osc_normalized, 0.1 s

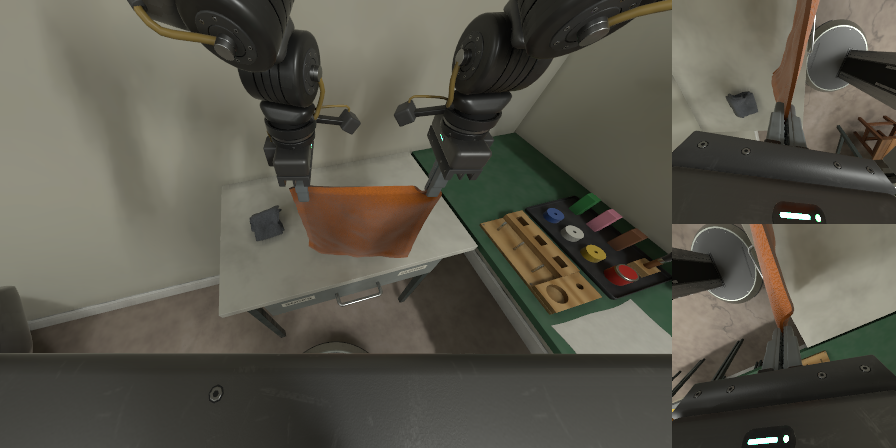R 417 -181 1119, 0 0 -100, 100 0 0, 3. L 415 61 1106, 0 0 -100, -100 0 0, 3. Base. Head 0 55. Camera 122 -1 1422, 57 0 -82, 0 -100 0

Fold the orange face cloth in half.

[-0.002, 0.000, 0.002, 0.000, 0.000, 0.000, 1.00, -0.001, -0.003, 0.003, 0.000, 0.000, 0.000, 1.00, 0.000, 0.000, 0.000, 0.000, 0.000]
